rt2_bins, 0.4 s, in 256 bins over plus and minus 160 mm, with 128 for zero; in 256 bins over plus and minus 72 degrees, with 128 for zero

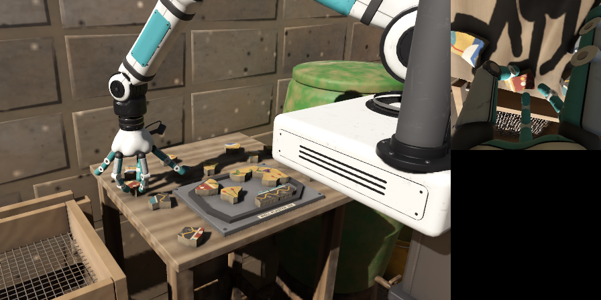R 595 283 31, 0 0 -100, -81 58 0, 48, tips 0 -32 147, 113 -37 129, 19 26 147, -19 26 147, -109 -35 132. Base. Camera -282 618 488, 76 -53 -37, -57 -82 1

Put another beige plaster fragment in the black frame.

0 128 128 122 128 128 128 177 128 128 128 128 128 128 128 128 128 128 128 128 128 128 128 128 128 128
